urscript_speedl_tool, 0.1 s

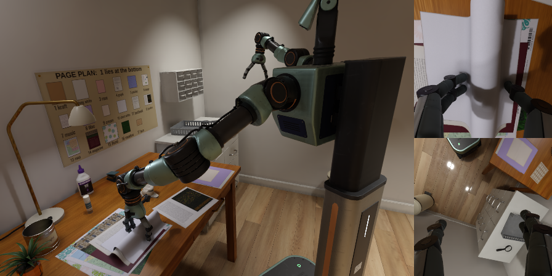R 311 123 1485, -16 99 2, -99 -16 -5, 126, tips 0 -75 146, 12 74 147, -12 74 147. L -306 622 691, -1 100 0, 87 1 -49, 65, tips 0 46 146, 12 -36 146, -12 -37 147. Base. Camera 640, -2 33 94, 100 6 0

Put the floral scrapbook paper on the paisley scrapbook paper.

speedl(in_tool([0.002, 0.003, 0.000, 0.00, 0.00, 0.00]), a=5) # right
rq_move(0) # right
set_thumb([0.000, 0.000, 0.000]) # right
set_index([0.000, 0.000, 0.000]) # right
set_middle([0.000, 0.000, 0.000]) # right
speedl(in_tool([0.000, -0.003, -0.037, 0.00, 0.00, 0.00]), a=5) # left
rq_move(148) # left
set_thumb([0.000, -0.025, 0.003]) # left
set_index([0.000, 0.000, 0.000]) # left
set_middle([0.000, 0.000, 0.000]) # left
set_base([0.000, 0.000, 0.00])
